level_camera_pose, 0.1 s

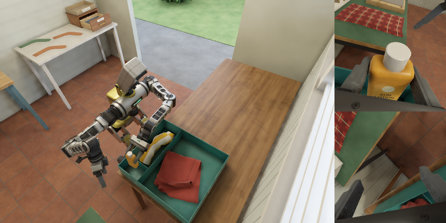R -369 934 402, 13 91 -41, -27 42 86, 92. L -256 969 530, -52 41 -75, -82 0 57, 60. Base. Camera 1180, -4 74 67, 100 5 0
R408733351513591459473542586092 L436742382448541425418500557060 B500500500

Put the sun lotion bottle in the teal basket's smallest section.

L435742381447540425418500558055
